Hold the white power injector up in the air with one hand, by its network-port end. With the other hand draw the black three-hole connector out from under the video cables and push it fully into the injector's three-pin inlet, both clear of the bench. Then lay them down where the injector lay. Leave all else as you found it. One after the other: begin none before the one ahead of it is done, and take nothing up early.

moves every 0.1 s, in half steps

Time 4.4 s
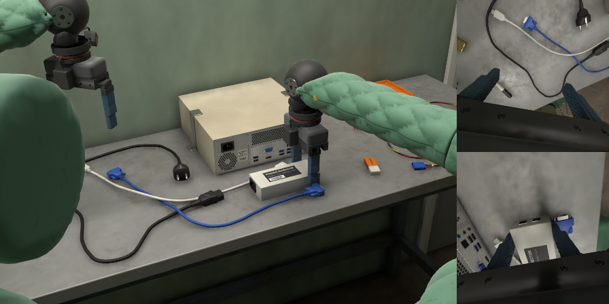C530 R531652488500600501536500407061e598598380 L422609477500600500592500460110e303572439

R501498498500500500490
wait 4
R501490498
R505480498e490490510
R509462500
R512448502
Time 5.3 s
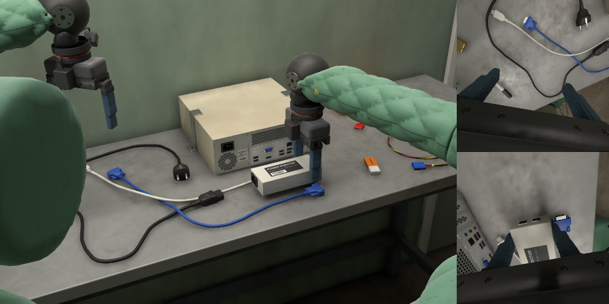C530 R532649489501600500536500407061e598595380 L422609477500600500592500460110e303572439

R511438501499502502500
R509442500
R507458499
R505472498
hold
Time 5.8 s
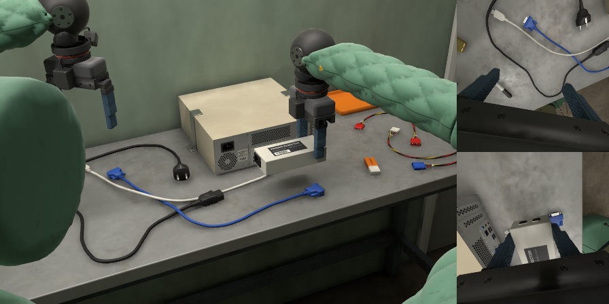C530 R534637489500600500536500407061e598590379 L422609477500600500592500460110e303572439

R501492498500500500500
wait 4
R499496497
hold
hold
hold
L507502495503504499481
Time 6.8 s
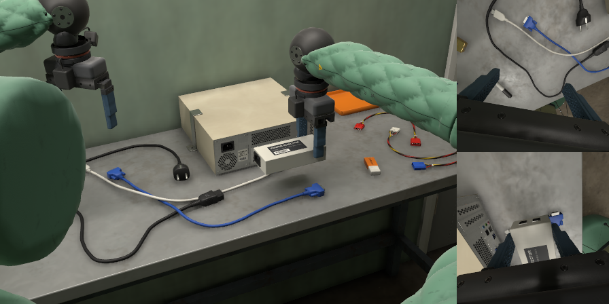C530 R534637489501600500536500407061e598590380 L422609477500600500592500460110e303572439

L518510492504508497461
L533522488508512493500
L547534484512518490462
L560544477514524487500e523510521
L568548475514528487481e525510525
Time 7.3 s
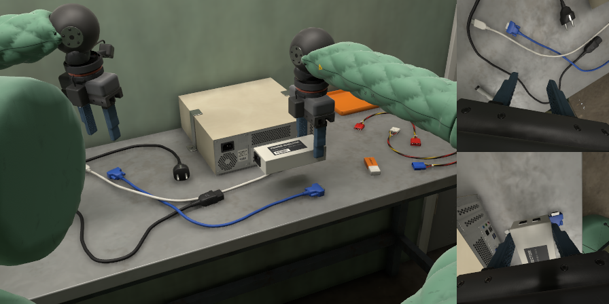C530 R534637489501600500536500407061e598590380 L432617474507599507585498448051e305574441

L570550476516530486500e527514526
L570552474517530484500e527520526
L570550474517528484500e529520527
L571550477516528486500e536520530
L578554478516528486500e545522535
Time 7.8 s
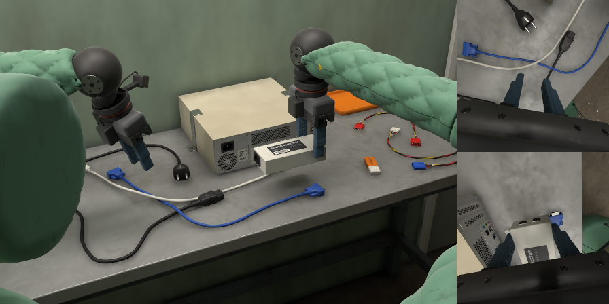C530 R534637489501600500536500407061e598590380 L450631468523596518568497427032e312577447

L578558480515528485500e547526536
L574556485513524489500e548526537
L563550493510518490500e548524533
L547534498508512493500
L529518497505506496500
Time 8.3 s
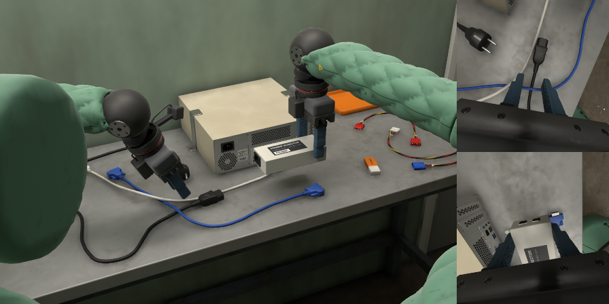C530 R534637489501600500536500407061e598590380 L466644465535591521553500415032e322582455

L513506498
hold
R499496497 L501498498
hold
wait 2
L502494496
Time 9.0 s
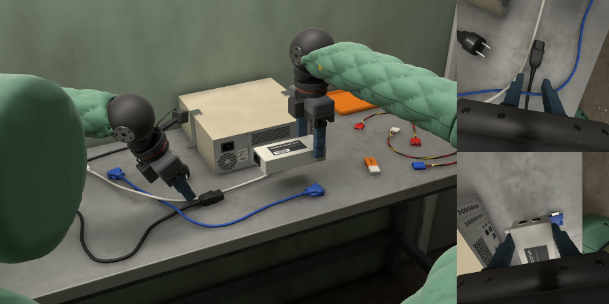C530 R534637489501600500535500407061e598590380 L469646465536591522552500415032e324582456

hold
hold
hold
L504506497500502500497
L507518499
L509530500
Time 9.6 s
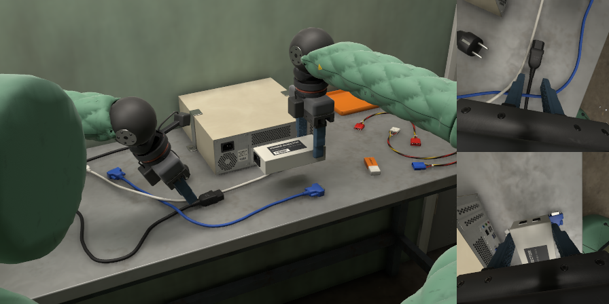C530 R534637489501600500536500407061e598590380 L470648465536591522551500414029e325583456

L511534501
L512530502
L512520502
L515508506
L518500512
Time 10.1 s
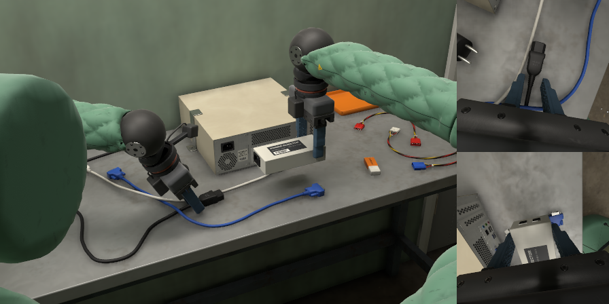C530 R534637489501600500536500407061e598590380 L473655467536591522551500414029e328587459

L524496515e531496514
L526496514
L521496511
L514498508
L508496502
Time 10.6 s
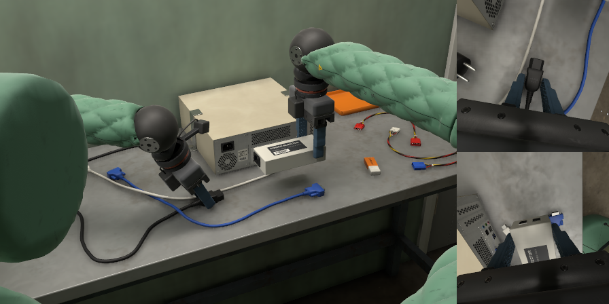C530 R534637489501600500536500407061e598590380 L478655471536591522551500414029e333585461

hold
L501496498
L501498498500500500471
hold
hold
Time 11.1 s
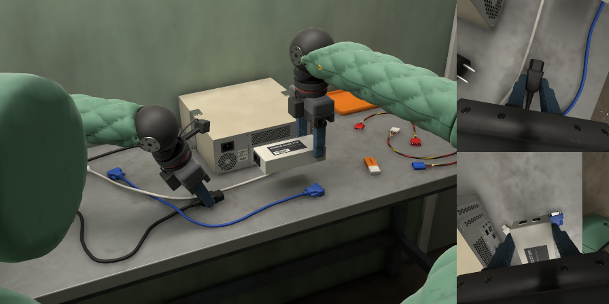C530 R534637489501600500536500407061e598589380 L478655471536591522551500414023e334585461

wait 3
L503490495500502500500
L506482497500504500500
L520480504500510500500
L536480513502516501500
L547474518502518501500
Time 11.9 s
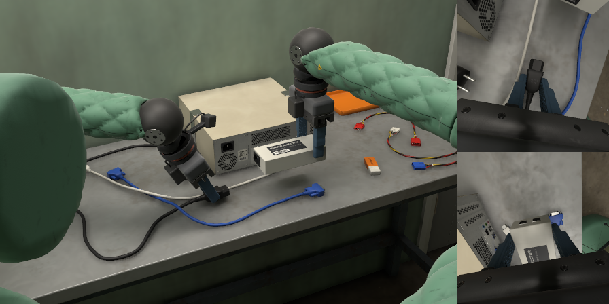C530 R534637489501600500536500407061e598590380 L481652471537591519547500412023e337584462

L549464519500520500500
R502496496 L535452514501514498500e534484509
L521442507501508498500
R500494496 L519444503
L522458505500502500500
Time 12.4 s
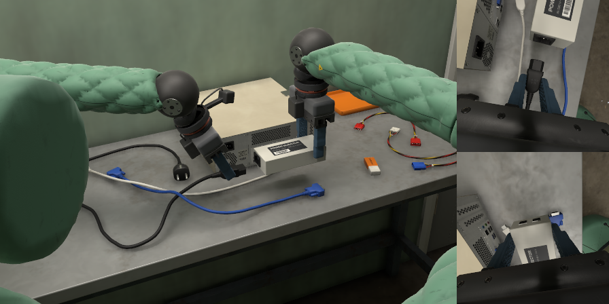C530 R534637489501600500536500407061e598590380 L491640476540590515536500407023e343579463

R501496498 L522478505
L518492505
L511498501
hold
hold
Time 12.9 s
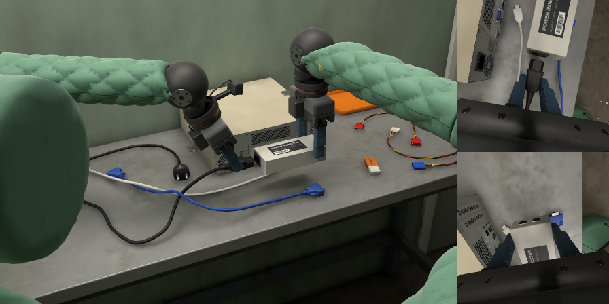C530 R534637489501600500536500407061e598590380 L495638477540590515535500406023e347579464

hold
L504496500
L510498503
L512498502
L512496502
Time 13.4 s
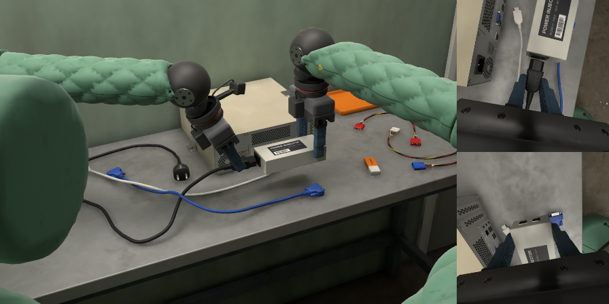C530 R534637489501600500536500407061e598590380 L496638478540590515535500406023e348579465

L512496502
L512496502
L512496502
L512496502e521500507
L509496500500500500500
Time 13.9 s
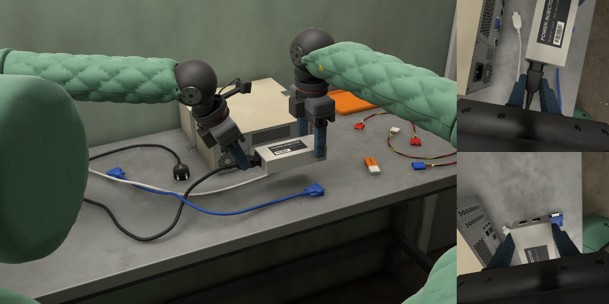C530 R535637489501600500535500406061e598589380 L499638479540591515535500406023e351578466

hold
hold
hold
R493496496498498504500 L511496501
R489496494497498505500 L518496505502500496500
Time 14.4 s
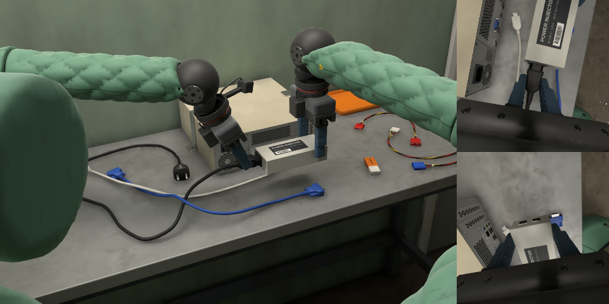C530 R535637489501600500536499407061e598589380 L500638479539591514535500406023e352577466

R488496493 L521496507503500495500
R486496492499500506500 L521496507
R482496491498498508500 L524494506503500495500
R478496490 L527494505
L524496506
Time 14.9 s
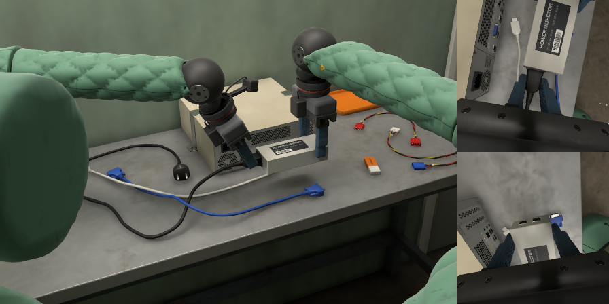C530 R535637489501600500534500406061e598589379 L502638480539591515535500406023e354578467

hold
hold
hold
R480496491 L512496499
R485496494498496504500 L505496498502500496500
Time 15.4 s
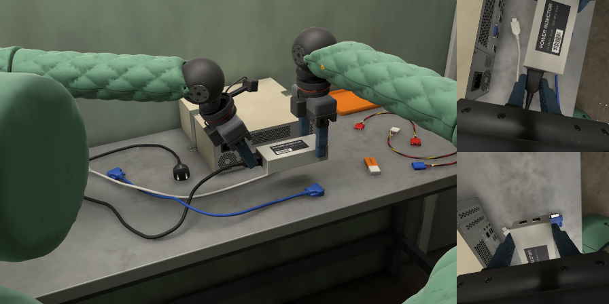C530 R535637489501600500535500406061e598589379 L502638480540591515535500406023e354578467

R490498497 L499498497501500498500
R496498498500498500500 L496498495500500500500
R501498498
hold
hold
R499502497 L497502496
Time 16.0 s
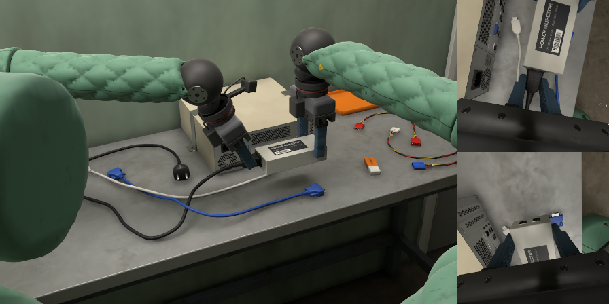C530 R535637490501600500535500406061e598589380 L501638480540590515535500406023e354578466

R497512496 L496512495
R491530495502498501500 L490530493499500502500e504518505
R488544493 L487544491e504522505
R488548493502498501500 L487548491e500526504
R489546494 L489546492500500500500
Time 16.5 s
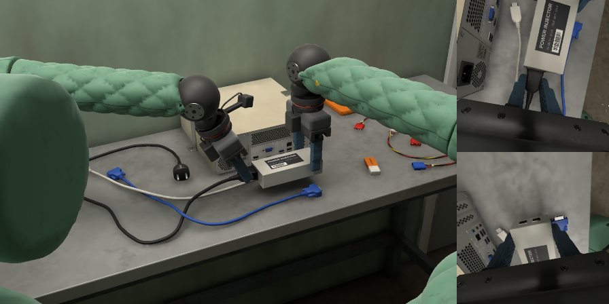C530 R532646489500600500536500407061e598594380 L499647479539591515536500407023e352581467

R495536497 L492536494
R499520497500498500500 L498520495
R501506498 L500506496
hold
hold
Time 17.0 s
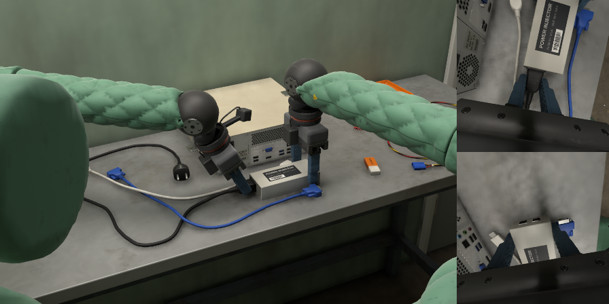C530 R531652488500600500537500407061e598597380 L498653478539591516537500407023e352584467

R501498498500500500518 L499498497500502500513
hold
hold
L501496498
R501494498 L501494498
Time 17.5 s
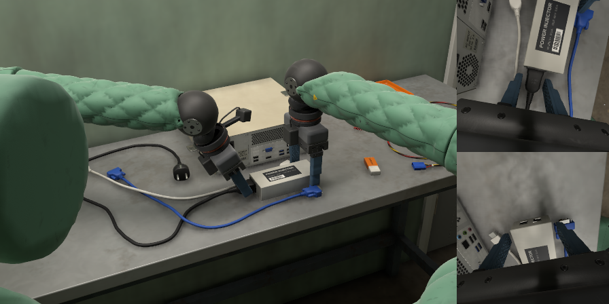C530 R531653489500600500537500407079e598597381 L498653478539591515536500407036e351584467

R501484498 L497488496
R502468496 L494478494
R505442496 L487460491
R509420496 L480446487
R517408498 L474430481e479472489
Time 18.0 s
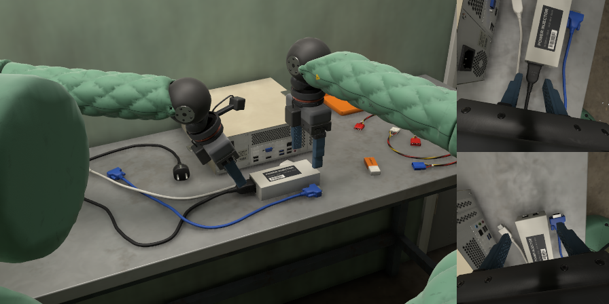C530 R532642488500600500537500407079e598592380 L495646477539591515536500407036e348582466

R524414497 L473422479
R524432497 L475424480
R515460497 L478438482
R507480499 L486456488
L493472492
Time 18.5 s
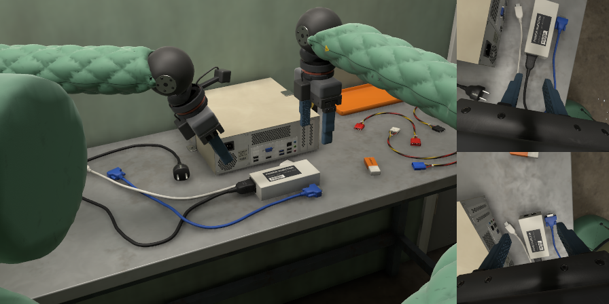C530 R537627488500600500537500407079e598586378 L489629473540591515536500407036e341575462

L497486494
hold
hold
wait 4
L504498497
hold
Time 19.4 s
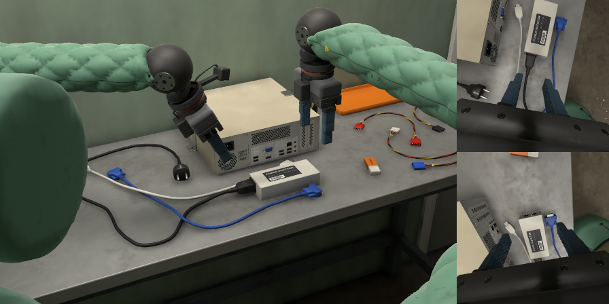C530 R537627488500600500537500407079e598586378 L489628472539591515536500407036e341574462

hold
R501496498
L499496497
hold
hold
hold
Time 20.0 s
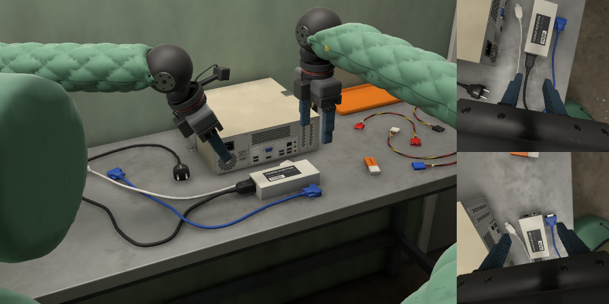C530 R537627489500600500537500407079e598586378 L488628472539591515536500407036e341574462

hold
hold
hold
hold
hold
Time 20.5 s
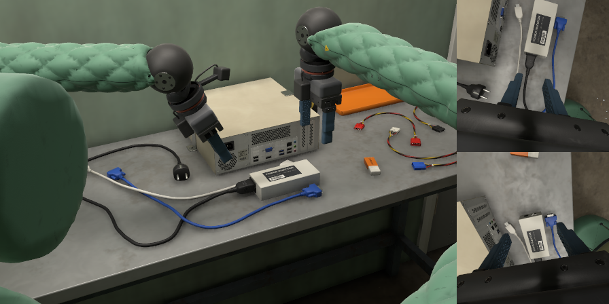C530 R537627489500600500537500407079e598586378 L488628472539591515536500407036e341574462

done
